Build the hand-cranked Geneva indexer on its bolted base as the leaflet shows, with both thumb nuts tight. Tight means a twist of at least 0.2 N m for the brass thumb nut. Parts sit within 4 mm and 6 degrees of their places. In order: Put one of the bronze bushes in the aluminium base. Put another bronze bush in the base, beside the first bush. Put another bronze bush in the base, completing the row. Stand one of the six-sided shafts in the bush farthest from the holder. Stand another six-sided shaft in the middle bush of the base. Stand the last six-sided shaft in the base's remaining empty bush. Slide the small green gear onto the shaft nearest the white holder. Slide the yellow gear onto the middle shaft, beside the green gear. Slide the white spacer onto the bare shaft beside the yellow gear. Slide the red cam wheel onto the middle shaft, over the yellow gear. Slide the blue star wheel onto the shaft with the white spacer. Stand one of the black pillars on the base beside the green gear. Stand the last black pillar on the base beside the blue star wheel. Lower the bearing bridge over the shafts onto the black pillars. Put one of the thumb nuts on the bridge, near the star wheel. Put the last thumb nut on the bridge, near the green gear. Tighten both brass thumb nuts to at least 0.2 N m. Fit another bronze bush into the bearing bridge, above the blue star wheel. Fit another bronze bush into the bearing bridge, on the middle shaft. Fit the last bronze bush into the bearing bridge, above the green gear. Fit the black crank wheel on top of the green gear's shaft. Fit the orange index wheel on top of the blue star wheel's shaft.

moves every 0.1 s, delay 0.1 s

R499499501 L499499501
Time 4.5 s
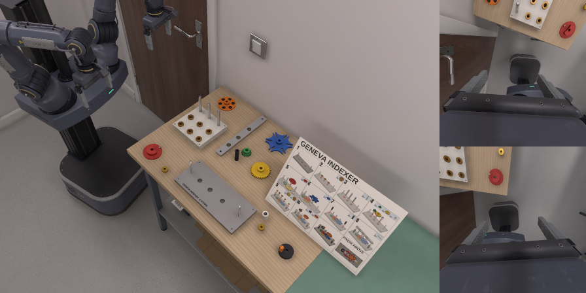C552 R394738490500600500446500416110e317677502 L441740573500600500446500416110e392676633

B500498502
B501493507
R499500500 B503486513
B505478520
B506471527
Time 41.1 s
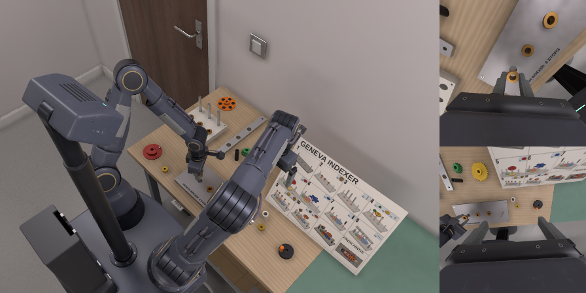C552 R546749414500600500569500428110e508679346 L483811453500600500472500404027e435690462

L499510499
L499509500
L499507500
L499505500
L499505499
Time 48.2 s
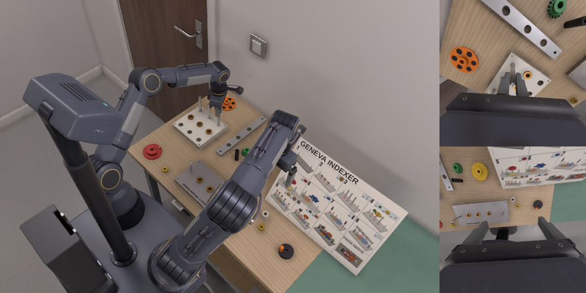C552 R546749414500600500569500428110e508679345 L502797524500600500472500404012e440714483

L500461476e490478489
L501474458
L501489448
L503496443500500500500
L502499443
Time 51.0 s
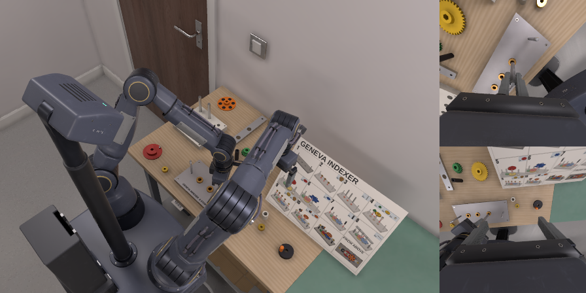C552 R546749414500600500569500428110e508679346 L506793429500600500472500404012e445689450

hold
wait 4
L499503500500499500500
L498507500
L498508500
L499508500
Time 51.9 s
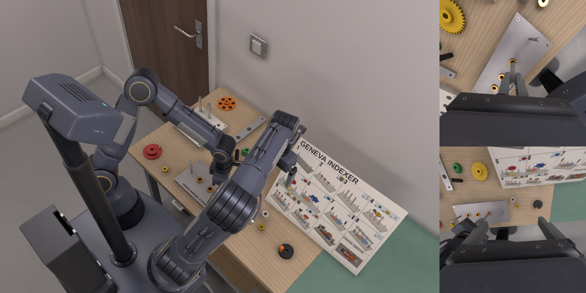C552 R546749414500600500569500428110e508679346 L506794429500600500472500404012e446689450

L499508499
L499507499
hold
L499500500
hold
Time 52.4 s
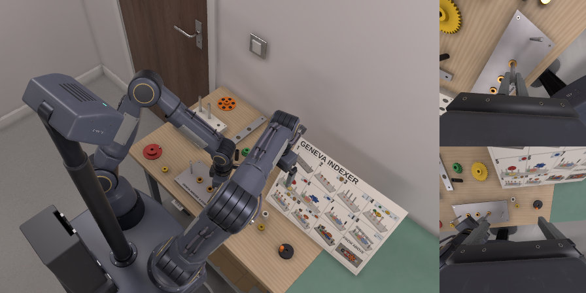C552 R546749414500600500569500428110e508679346 L506798429500600500472500404012e448690450

hold
L499505500
L499511500
L499509500
L499503500
hold
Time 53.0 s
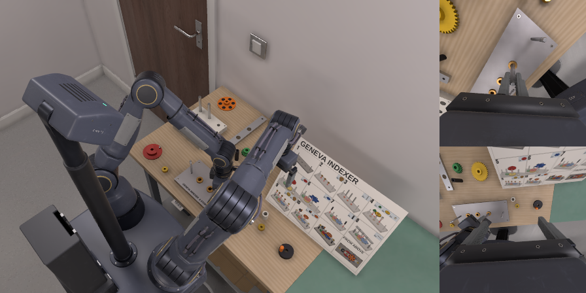C552 R546749414500600500569500428110e508679346 L506801429499600500472500404012e450692450

hold
L499500500500500499510
L499499500500500500508
hold
hold
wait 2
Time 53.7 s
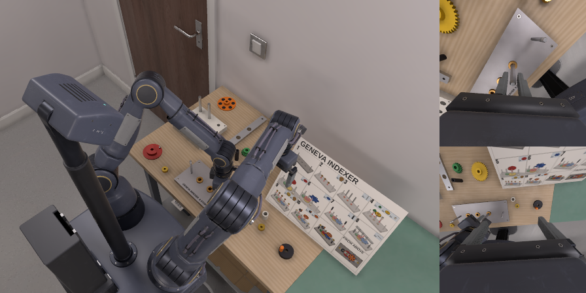C552 R546749414500600500569500428110e508679346 L506801429499600500472500404020e450692450

hold
hold
L499488499
L499474500
L499459501
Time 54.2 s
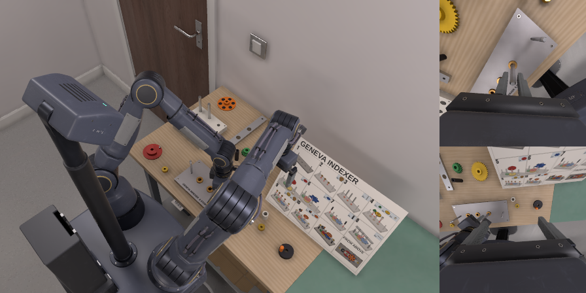C552 R546749414500600500569500428110e508679346 L506800429499600500472500404020e449691450

L498453506499500500506
L495458523
L492473541500500500500
L491487552
L491496556
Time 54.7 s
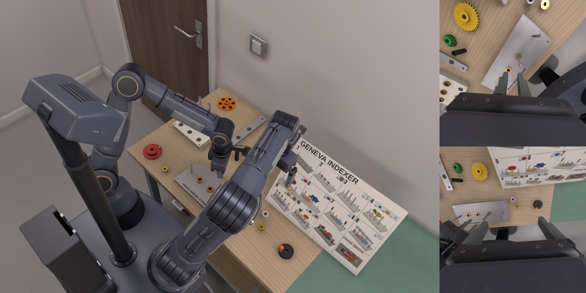C552 R546749413500600500569500428110e508679346 L504780438500600499472499404021e436685452

L490500557
L490500558
L490500556
L491499556e492510519
L490499558
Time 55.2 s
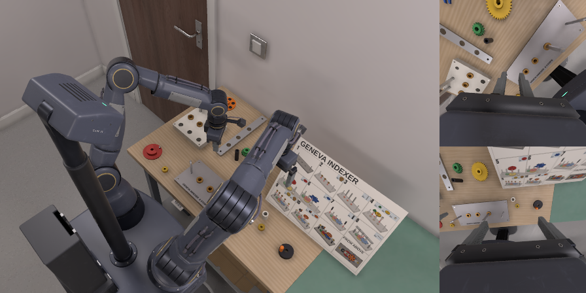C552 R546749414500600500569500428110e508679346 L500780467500600499472499404026e430687461

L490500558
L490500557
L491500557
L491500557
L491499558
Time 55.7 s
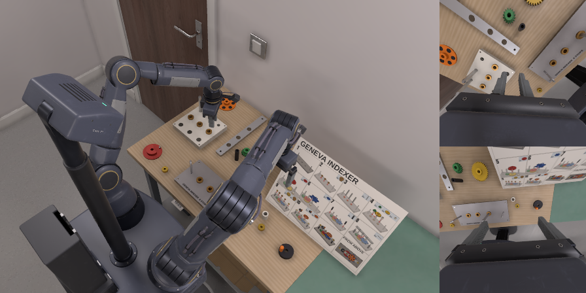C552 R546749414500600500569500428110e508679345 L496780497500600499472499404026e428694471

L491499556
L491500556
L491505552
L492511547
L494517531
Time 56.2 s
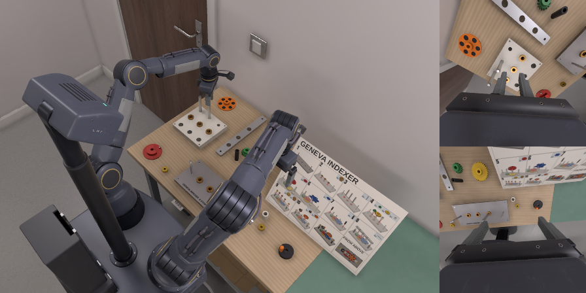C552 R546749414500600500569500428110e508679345 L492780527500600499472499404026e431705481

L498518513
L499512503
hold
hold
hold
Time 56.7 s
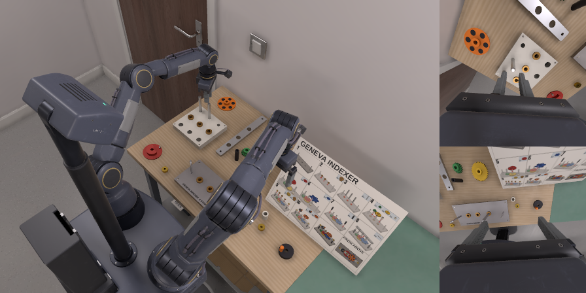C552 R546749414500600500569500428110e508679345 L491787536500600499472499404026e433712485

hold
hold
L500499498
hold
L500499498
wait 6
L501509499501500500500
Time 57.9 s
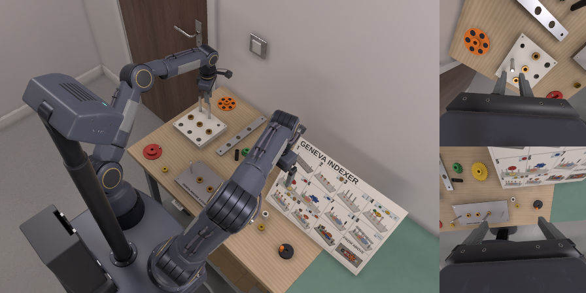C552 R546749414500600500569500428110e508679345 L491787535500600500472499404026e433712485

L502520499
L501525499
L500524500
L500520500
L499515499500500500474
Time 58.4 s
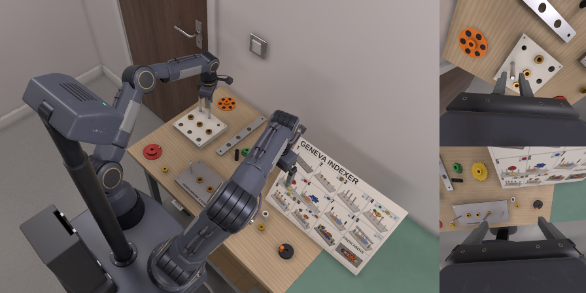C552 R546749414500600500569500428110e508679345 L492796535500600500472500404026e435715486

L499509499
L499504499
hold
hold
hold
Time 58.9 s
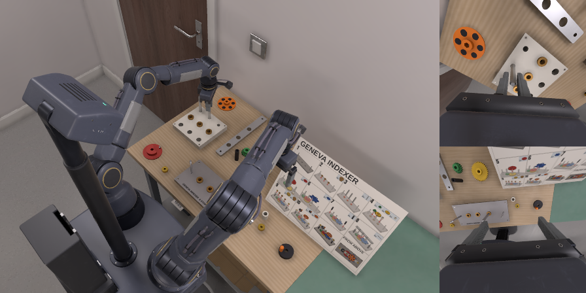C552 R546749414500600500569500428110e508679345 L492801535500600500472500404012e435717487

hold
hold
L500488499
L500475499
L500460497
L500454492
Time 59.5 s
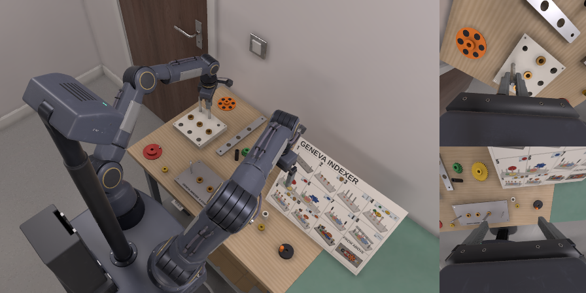C552 R546749414500600500569500428110e508679345 L492797535500600500472500404012e435715486

L500462477
L501475460
L501488448
L502495444
L501499443e488479484
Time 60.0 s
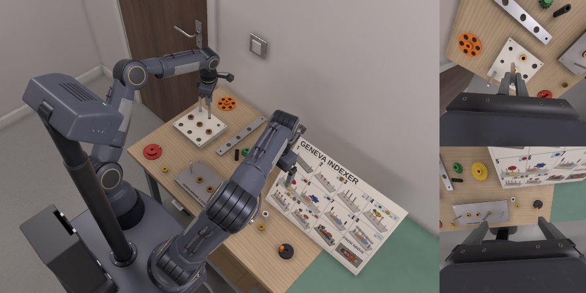C552 R546749414500600500569500428110e508679345 L492781521500600501472501404012e430702478

L501499444
L501499444
L501499445
L501500445
L501499444
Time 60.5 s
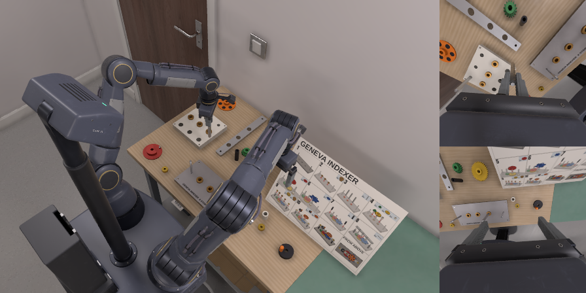C552 R546749414500600500569500428110e508679346 L493781493500600501472501404012e425691469

L501499445
L501499444500499500500
L502499443
L502499444
L501500444
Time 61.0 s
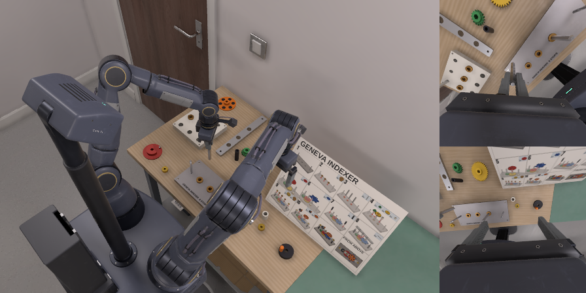C552 R546749414500600500569500428110e508679346 L493781464500600501473501404012e425685460

L501504447
L500516462
L500528480
L499527493
L499518498
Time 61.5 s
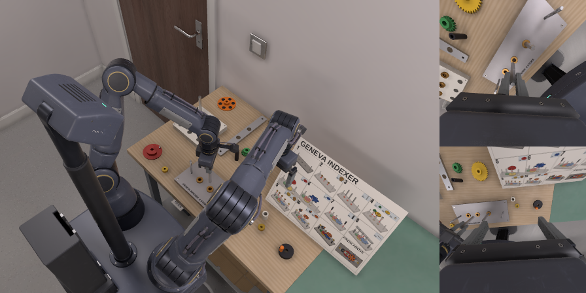C552 R546749413500600500569500428110e508679346 L494788442499600501473501404012e431684455

L498508500
L499502500
hold
hold
hold
hold
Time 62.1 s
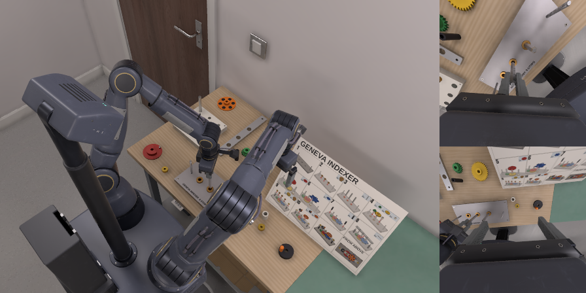C552 R546749414500600500569500428110e508679346 L494793442500600501473500404012e434686455

L499499501
hold
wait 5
L498503499
L498506498500501499500
L498508498
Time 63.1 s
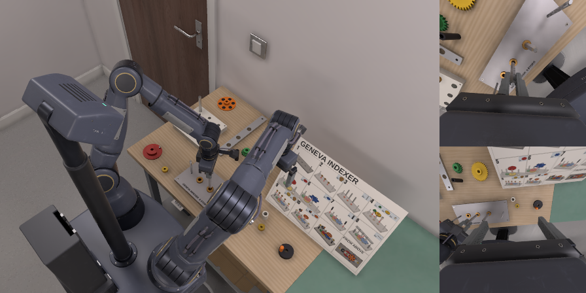C552 R546749414500600500569500428110e508679346 L494794442500600501473500404012e434686456

L498508499
L499508499
L499507500
L499504500
hold
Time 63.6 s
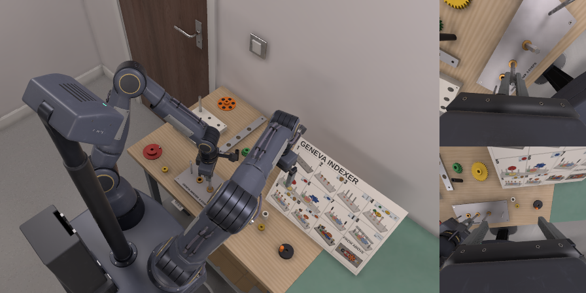C552 R546749414500600500569500428110e508679346 L493798442500600500472501404012e437687456

hold
hold
L499505500
L499510500
L499508499
L499502499
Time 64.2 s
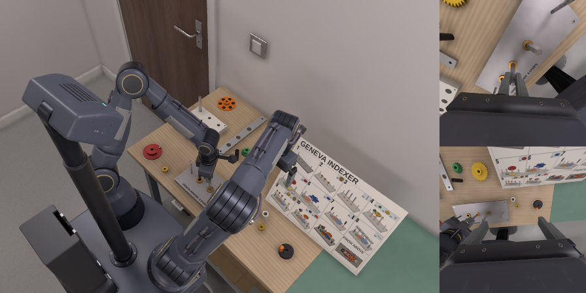C552 R546749414500600500569500428110e508679346 L493801442500600500472501404012e438688456

hold
hold
L499500500499500500510
L499500500499500500508
L499499499500500500500
hold
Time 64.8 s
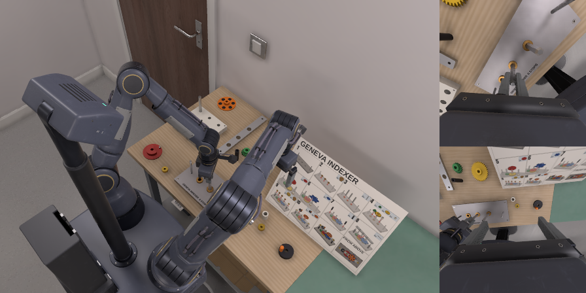C552 R546749414500600500569500428110e508679346 L493801442500600500472500404012e438688457

hold
hold
L500500500
hold
hold
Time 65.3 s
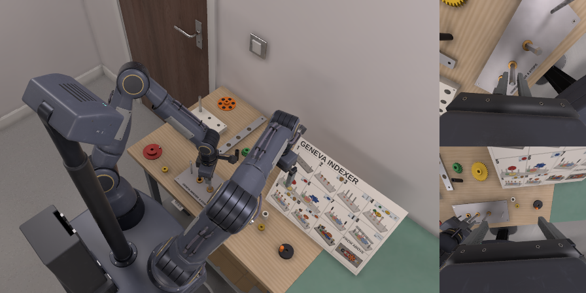C552 R546749414500600500569500428110e508679346 L493801442500600500472500404020e439688456

L499499500
hold
L499493500
L499482499
L499468500
L499456502
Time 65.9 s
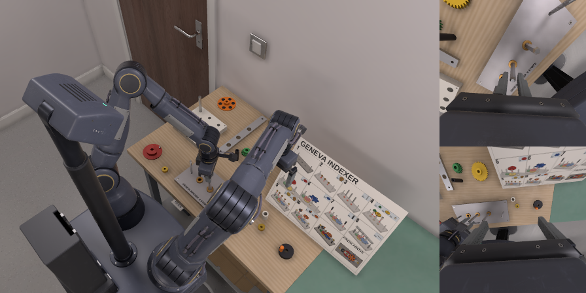C552 R546749414500600500569500428110e508679346 L494797442500600500472500404020e437687456

L497455513500500500506
L495465530
L493480545
L492492553
L491498556
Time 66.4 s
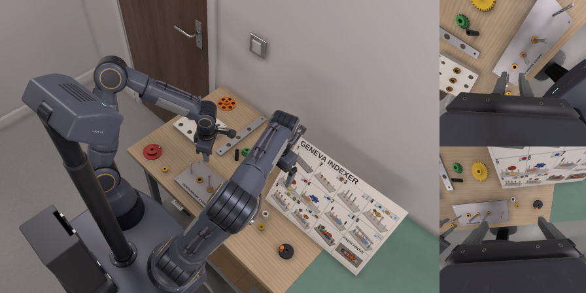C552 R546749414500600500569500428110e508679346 L492780456501600500472500404026e424683457

L491500556
L492500557
L492500558
L492500556
L491500556
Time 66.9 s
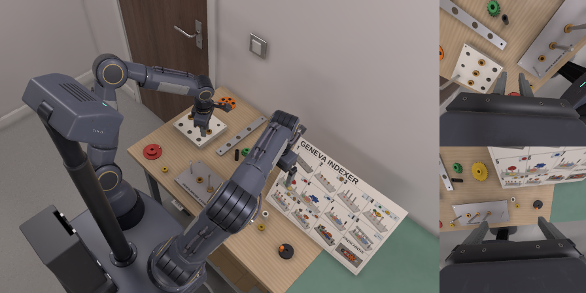C552 R546749414500600500569500428110e508679346 L488780485500600500472500404026e420687464

L491499557
L492499557
L492499557
L492500556
L492500556
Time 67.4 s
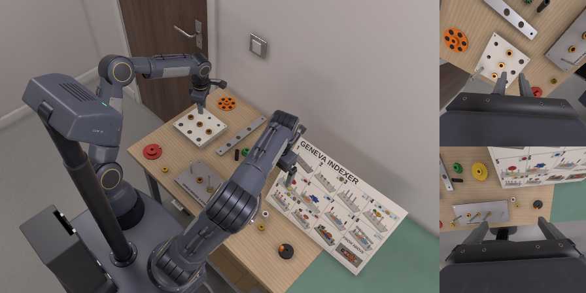C552 R546749414500600500569500428110e508679345 L485779515500600500472500404026e422694474

L492499556
L492502555
L493508550
L494514539
L496519521
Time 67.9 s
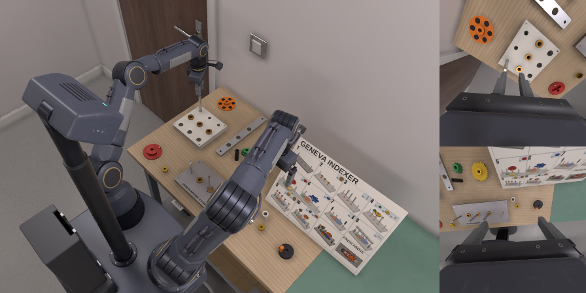C552 R546749414500600500569500428110e508679345 L482782543500600500472500404026e428709485

L499516507
hold
hold
hold
hold
hold
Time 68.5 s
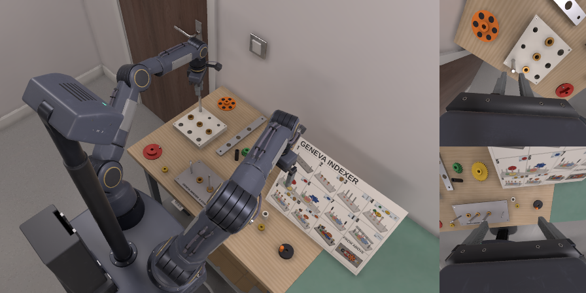C552 R546749414500600500569500428110e508679345 L481787547500600500473500404026e430715488

hold
L500499498
hold
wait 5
L499510499500501501500
L500520499
